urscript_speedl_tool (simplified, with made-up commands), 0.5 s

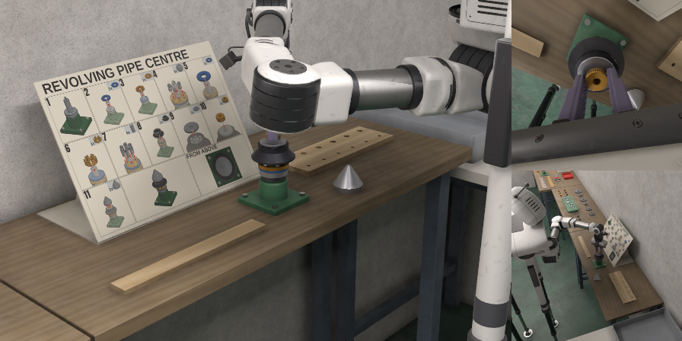R 23 520 1510, 0 100 1, 4 -1 100, 27. Base. Camera 1524, -1 37 93, 100 2 0

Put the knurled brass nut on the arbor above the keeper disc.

speedl(in_tool([0.002, 0.000, 0.000, 0.01, 0.00, 1.94]), a=5)
rq_move(207)
set_base([0.000, 0.000, 0.000])
